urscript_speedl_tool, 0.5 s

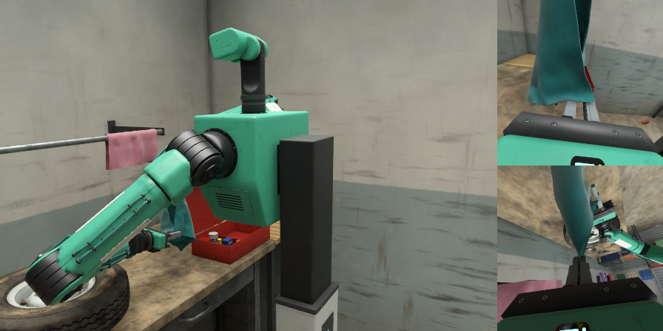R -285 259 1389, -60 69 -40, 55 -1 -83, 2. L -270 479 1326, 59 14 79, 80 1 -60, 13. Base. Camera 656, 0 17 98, 100 2 0

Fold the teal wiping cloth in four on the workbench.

speedl(in_tool([0.000, 0.000, 0.000, 0.00, 0.00, 0.00]), a=5) # right
rq_move(255) # right
speedl(in_tool([0.002, -0.005, -0.001, 0.00, 0.00, 0.00]), a=5) # left
rq_move(250) # left
set_base([0.000, 0.000, 0.000])
